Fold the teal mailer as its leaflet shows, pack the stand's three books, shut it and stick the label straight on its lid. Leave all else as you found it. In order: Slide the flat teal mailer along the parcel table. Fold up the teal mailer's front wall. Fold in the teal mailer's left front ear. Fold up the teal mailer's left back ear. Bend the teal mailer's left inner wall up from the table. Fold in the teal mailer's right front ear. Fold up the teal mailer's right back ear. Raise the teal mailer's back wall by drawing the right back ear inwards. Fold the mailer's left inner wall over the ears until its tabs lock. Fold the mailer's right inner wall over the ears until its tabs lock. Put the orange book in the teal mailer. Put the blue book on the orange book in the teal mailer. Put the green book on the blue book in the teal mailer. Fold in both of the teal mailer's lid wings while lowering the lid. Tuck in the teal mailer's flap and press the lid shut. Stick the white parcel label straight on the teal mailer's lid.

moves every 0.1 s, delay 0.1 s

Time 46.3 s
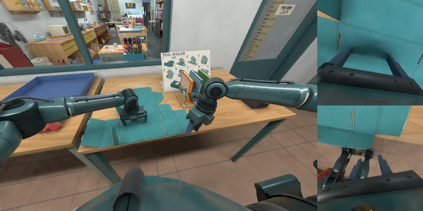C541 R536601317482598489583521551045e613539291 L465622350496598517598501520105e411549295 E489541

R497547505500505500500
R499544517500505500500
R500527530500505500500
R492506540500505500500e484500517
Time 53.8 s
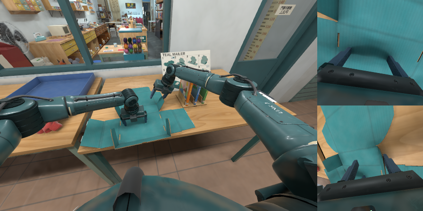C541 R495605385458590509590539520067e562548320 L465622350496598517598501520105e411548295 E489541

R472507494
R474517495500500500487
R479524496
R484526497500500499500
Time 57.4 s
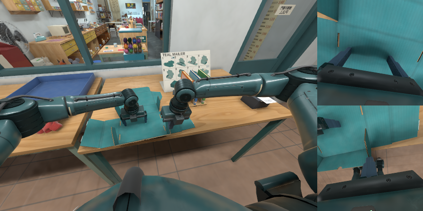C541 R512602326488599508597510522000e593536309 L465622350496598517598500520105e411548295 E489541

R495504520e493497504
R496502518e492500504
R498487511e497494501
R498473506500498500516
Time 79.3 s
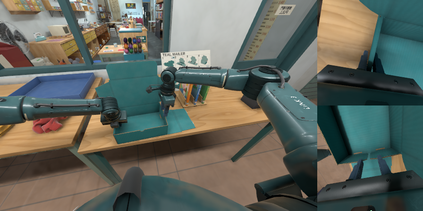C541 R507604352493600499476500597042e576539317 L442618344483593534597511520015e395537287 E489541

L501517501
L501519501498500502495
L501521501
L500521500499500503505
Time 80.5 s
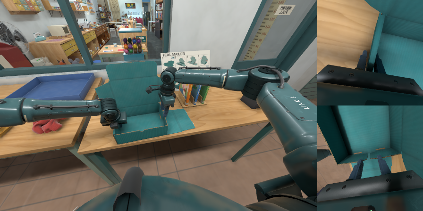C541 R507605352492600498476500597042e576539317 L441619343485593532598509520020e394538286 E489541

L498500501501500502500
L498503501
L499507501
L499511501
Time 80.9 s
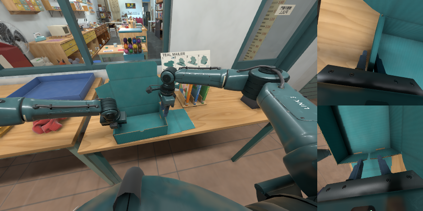C541 R507605352492600498476500597042e576539317 L441619343484593533597510520020e394538286 E489541

L499515501
L499518501
L498518501
L498518501
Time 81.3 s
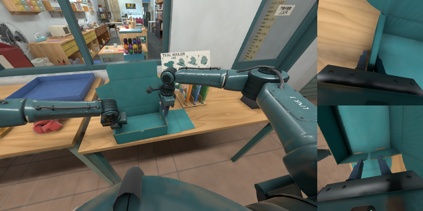C541 R507605352492600499476499597042e576539318 L441620344484593533598510520020e394539287 E489541

hold
hold
L497509501
L498501501501500501516
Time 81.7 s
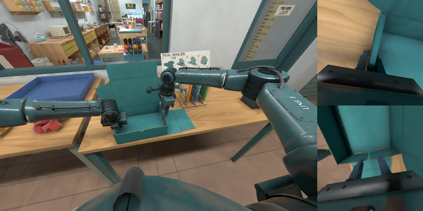C541 R507605352492600499476499597042e576539318 L441620343484593532598509520020e394539287 E489541

L501496503502500496500
L503493503503500491500
L502494502502500492500
hold
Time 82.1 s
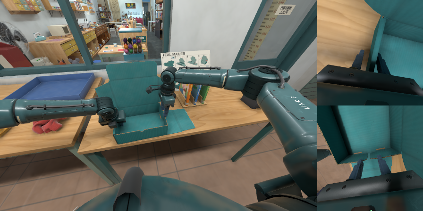C541 R507605352493600498476500597042e576539317 L442618343492594533598501520036e391539284 E489541

hold
hold
hold
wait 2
L500504502500500500464
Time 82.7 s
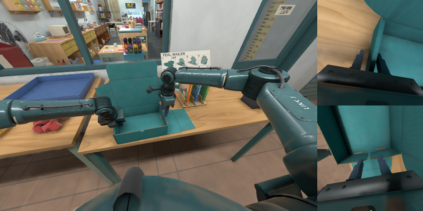C541 R507605352493600498476500597042e576539317 L442617343493594534598500520036e390539283 E489541

R501509502 L500506502e503499502
R501496501 L500505501
R503482501499503499500 L500502501
R512481501497517500500
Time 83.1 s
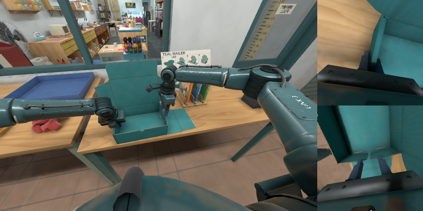C541 R507602351493600498476501597043e576538316 L442618343493594534598500520010e391537283 E489541

R523490500494531501497e520495493
R529498500492538502500e524496491
R530500501492539502492
R532502505492539503500
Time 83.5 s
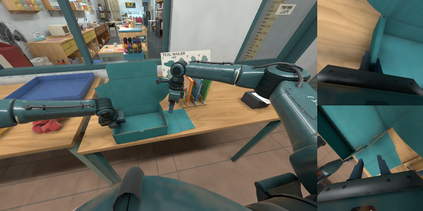C541 R517598352489599493523510597036e583536314 L442619343493594534598500520009e391538283 E489541

R535505509492538504487
R538510513492538506500 L500500500500500498500
R541513516492538508485 L500499500501500496500
R542515518493537508500e526507481 L500499500502500494500
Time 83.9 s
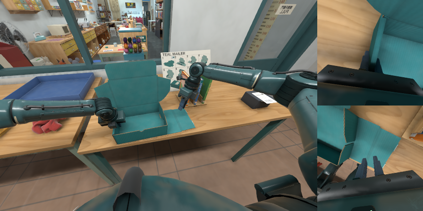C541 R533601356477597491571524566015e596539307 L442619343494594534598499520009e391538283 E489541

R541517518493534508490 L499499500502500493500
R538523516494527506500 L499500500501500494500
R532529513496520504500 L500500500501500495500
R515531507499511502500 L500499500
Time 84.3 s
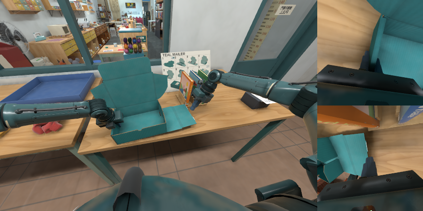C541 R551611363463593496590536524000e605544300 L441619343502593536597490520009e387540280 E489541

R498528500500503502500
R485518497498499509500
R481506496496499517500
R479498495496500521500 L501500500499500502500
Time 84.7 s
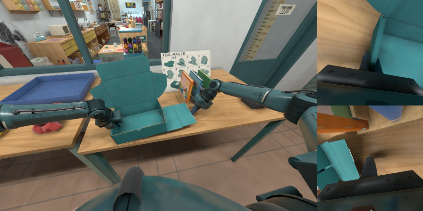C541 R549621363453588495587547518000e604550299 L441619343504593536597488520009e386540279 E489541

R480492495496500520500 L501501500499500506500
R483483496497500515500e501501500 L501501500499500507500
R486477496498499511500e503496499 L502500501499500506500
R491483497 L502500500499500504500
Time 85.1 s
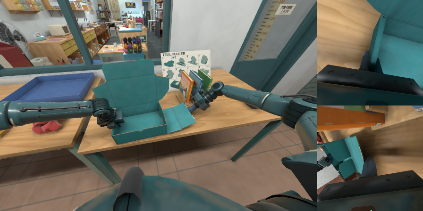C541 R541615361432573492571568515000e604554298 L441619343496594534598497520009e389539281 E489541

R497495499499500502500 L501500500
hold
hold
R493490500501500502512
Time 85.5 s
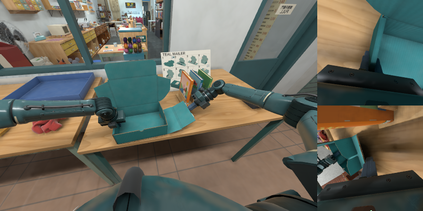C541 R540612361430570491569571514000e605553298 L442619343493594534598500520009e391538283 E489541

R486480500501500503527
R484478499501500503500
R485481498501501501534
R483480496501502500500
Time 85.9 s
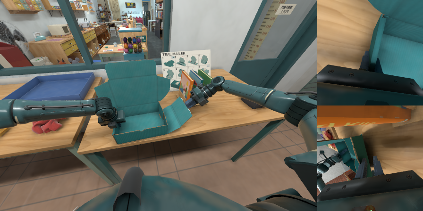C541 R535604361427568492567573515023e605552298 L442619343493594534598500521009e391538283 E489541

R479479495502502501532
R473483493
R469488493501501501530
R468494493502502501500e495495505
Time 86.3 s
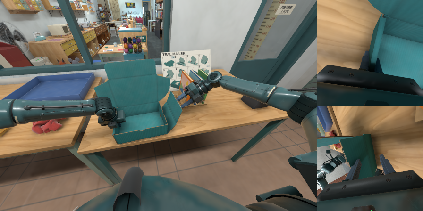C541 R524596358427568495566573515059e606549298 L442619343493594534598500520009e391538283 E489541

R469499493503503501521
R463503492503504501500
R458507492503504499500
R463512492505503492496
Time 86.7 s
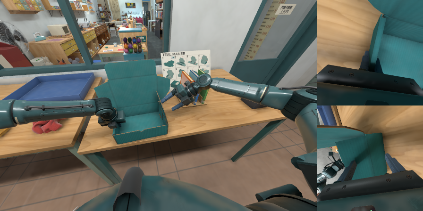C541 R509597355426567502567573515085e603548301 L442619343493594534598500520009e390538283 E489541

R471515493507503484494
R480520495509503478500e472475520
R489525497510502473487e465474521
R498526499511502470500e459475520
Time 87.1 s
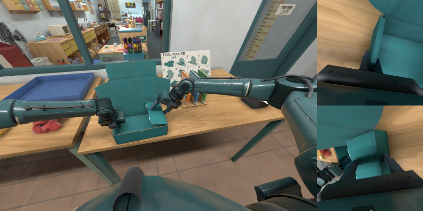C541 R498604353446583513584551519075e593543309 L442619343492594534598501520009e391539283 E489541

R501528500512502468480
R505526501512501468500
R508520502511500469490
R509515502510500474490
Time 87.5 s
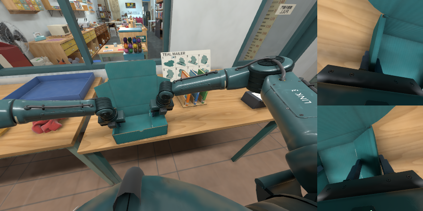C541 R499612354491595530598502522048e574532317 L441619343492594534598501520009e391538283 E489541

R510509503508500480480
R506506501503500488500
R504506500500500496490
R505507500499500498490
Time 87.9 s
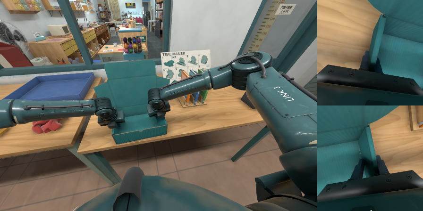C541 R503614355511592538596479521034e562530320 L441619343492594534598501521009e390538283 E489541

R505508500499500499490
R505510500498500502490e504503500
R505511500498501503490
R505511500499501501490
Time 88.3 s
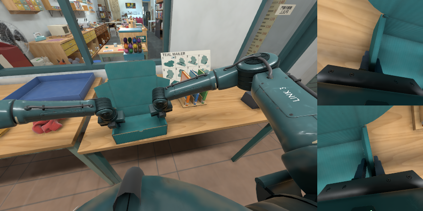C541 R504615355505593537597486522021e566531319 L441619343492594534598501521009e391539283 E489541

R504510500499500498490
hold
hold
R504512500500501498507
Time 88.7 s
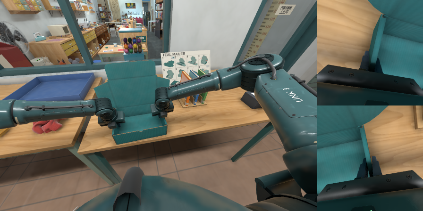C541 R504615355502593537597489522013e569531319 L441619343492594534598501521009e391538283 E489541

R505514500500501500500
R506516500
R503508502501500498500
R501507501
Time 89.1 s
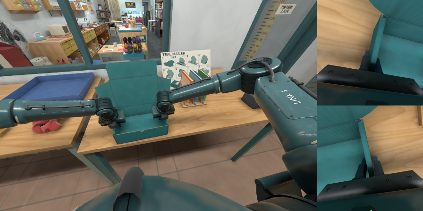C541 R505619355501593536597491522020e570533318 L442619343493594534598500520009e391538283 E489541

R501509501
R501513501 L500500500500500499500
R502515501
R502516501
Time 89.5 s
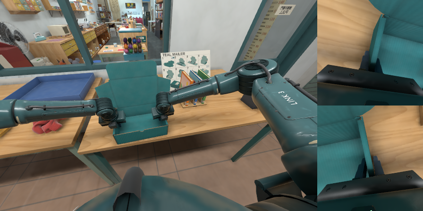C541 R505621355501593537597490522020e569535319 L442619343493594534598500521009e391539284 E489541

hold
R502516501
hold
hold
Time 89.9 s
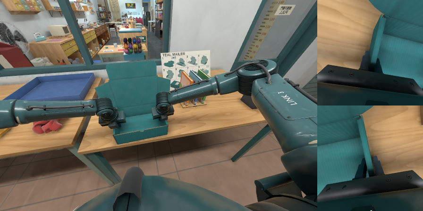C541 R505621355501593536597490522020e569535319 L442619343493594534598500521009e391539284 E489541

R502508502
R502500502502501501516
R500494502500501505500
R497491501498500509500e515495496
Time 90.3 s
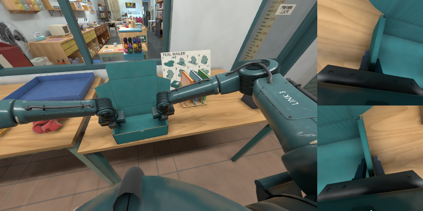C541 R505620355500594535597492522026e570535318 L442619343493594534598500520009e391538283 E489541

R497493500499500508500
hold
hold
R500500500
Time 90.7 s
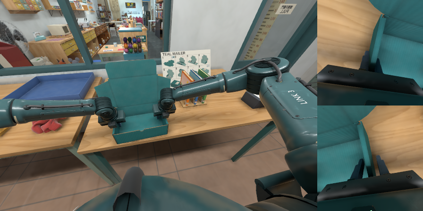C541 R504617355492594534598500521036e574533317 L442618343493594534598500520009e391538283 E489541

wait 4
R501499499
R501499498
R500500499
hold
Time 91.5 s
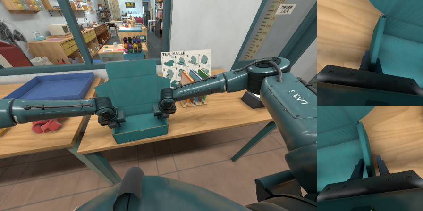C541 R504617354492594534598500521036e574533317 L442618343493594534598500520009e391538283 E489541

hold
R502479499
R503459499499500500506
R503452500498500499500
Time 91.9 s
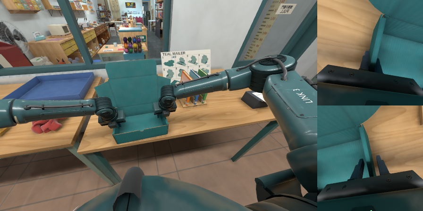C541 R505611354492594534598500521038e575531316 L442618343493594534598500520009e391538283 E489541

R503455500497500499500e506475494
R513458502497500499500
R525462504498500499504
R532465506498500500500 L499496500
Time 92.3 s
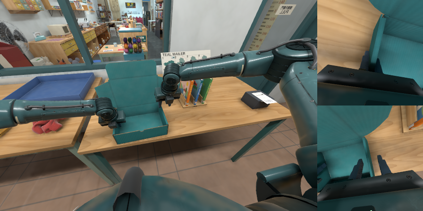C541 R509592355494595530598500521046e580522313 L442619343493594534598500520009e391538283 E489541

R532465509498500500500 L497492500
R532466512498500499500 L493493500500501500500
R532468515 L489496501
R532470518498500499500e512490489 L488498502501501499500
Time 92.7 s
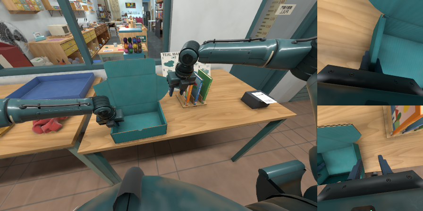C541 R523577359494596527598500521046e591518307 L440617343493594533598500519009e389537282 E489541

R531471520497501499500e506491493 L488498501501502499500
R527472525496502499500 L488498500
R522476527495503499500 L488499501500501500500
R512486517 L493500501
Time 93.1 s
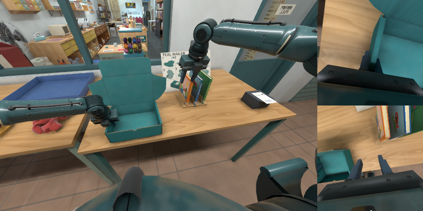C541 R536564369495597522598501520046e594515304 L434616344494594534599500517009e386537279 E489541

R503496505499501499500 L497500500
hold
hold
hold
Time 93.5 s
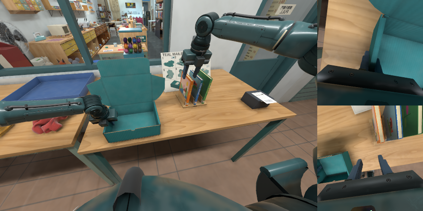C541 R538562371496598520598500518046e591514305 L433616344494594534599500517009e385537278 E489541

R500500500
L501499499
L501498499
hold
hold
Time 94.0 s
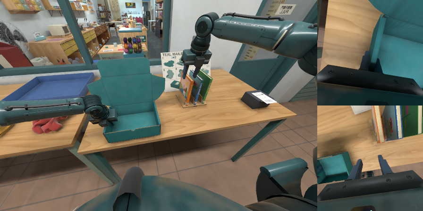C541 R538562371496598520598500518046e591514305 L433616343494594534599500517009e385537278 E489541

hold
B502499500
B512494500
L501500500 B526487500
B538480500
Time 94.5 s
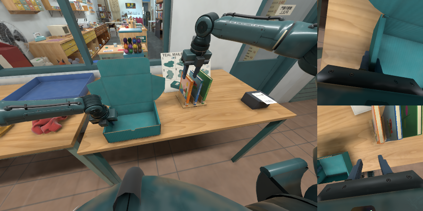C541 R538561372496598521598500518046e591514306 L433615344494594535599500517009e385537279 E489541

B543477501
B541478501
B533483500
B520490500
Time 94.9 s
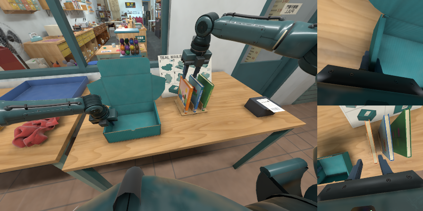C541 R538562371496598520598500518046e591514305 L433616343494594534599500517009e385537278 E489541

hold
hold
hold
hold
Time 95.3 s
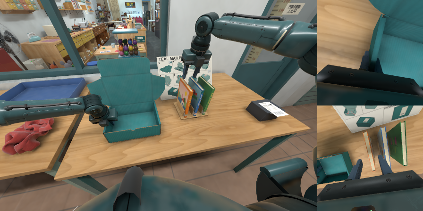C541 R538562372496598520598500518046e591514305 L433616343494594534599500517009e385537278 E489541

hold
hold
hold
R500520506 L500503500
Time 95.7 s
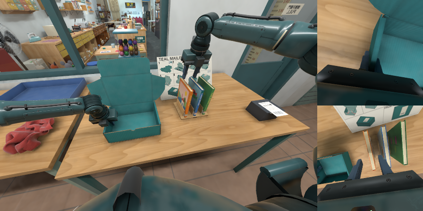C541 R538562372496598520598500518046e591514305 L433616343494594534599500517009e385537278 E489541

R499538512500500500494 L500507500
R498543513 L500509500
R498536509501500500485 L499507500498500500517
R499525505e498507503 L497504497488499501500
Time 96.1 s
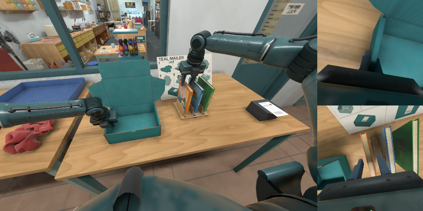C541 R538577376496598520598500518036e590520308 L433619343494594534599500517010e385538278 E489541

R500515503500500500469 L495501494479499501529
R500506502 L495499495484499500500
R500502500 L493500497494500500528
L491502498
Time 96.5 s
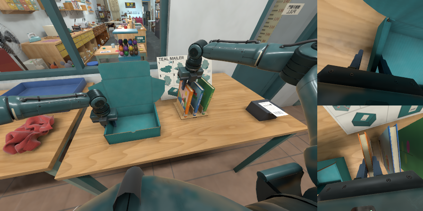C541 R538582377496598520598500518015e589522309 L431619342492599513598505518046e389538282 E489541

L491502499500500500527
L493502499
R500499500 L493501498501500500526
R500491500 L493501498
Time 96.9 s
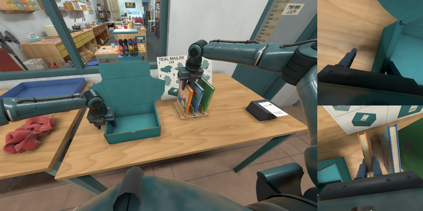C541 R538582377496598520598500518015e589522309 L427620341492599513598505517081e388538281 E489541

R500480500 L493500499500500500524
R500464500 L493501499
R499454497 L492502499
R494458483500500504500 L495504499
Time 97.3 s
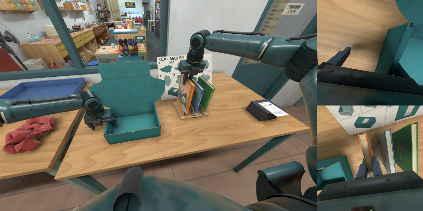C541 R538571377496598520598500518015e589520308 L424620340492599513598505517110e386539279 E489541

R488468468499500508500e517488486 L499506499
R482480455498500512500e524494483
R473490450497500514500e524501484
R461497457496500515500e512504493
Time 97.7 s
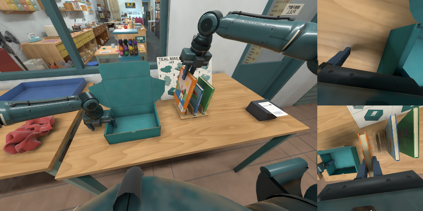C541 R531560362483597519597514518015e595515303 L423621341493599513598505517109e385539278 E489541

R450500469496500516500e498502502
R440503480496500516500
R434504487496500516500
R431505489496500516500
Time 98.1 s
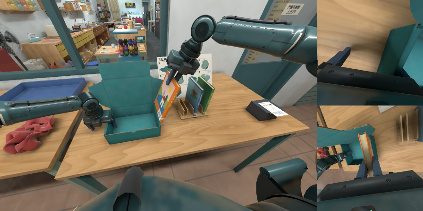C541 R508560350461591514592537516015e595516303 L423621340493599513598504517109e385539278 E489541

R436504490497500516500e473506517
R460502494498500510500
hold
R499499501
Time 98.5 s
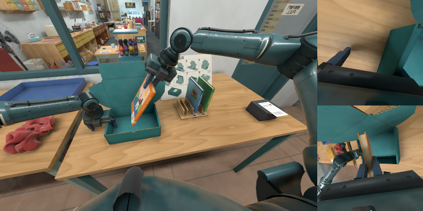C541 R487562347446584511584552515015e585519310 L423621340493599513598504517109e385539278 E489541

R500499501500500501500
R498502501500500501508
R490517501500500502500
R480532501500500504500
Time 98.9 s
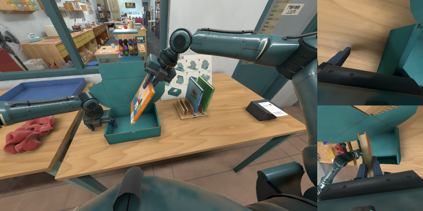C541 R486563347445583512584553515015e585519310 L423621340493599513598504517109e385540278 E489541

R475540501500500505500
R476539501500501504500e485516509
R476539500500501504500e482516509
R477538501500500504500e483518508
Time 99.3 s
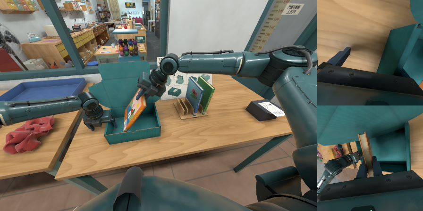C541 R475580347441580512580558514015e579526314 L423621340493599513598504517109e385539278 E489541

R485532501500500504500
R495524500
R505518501500500499500
R512518502501500494510
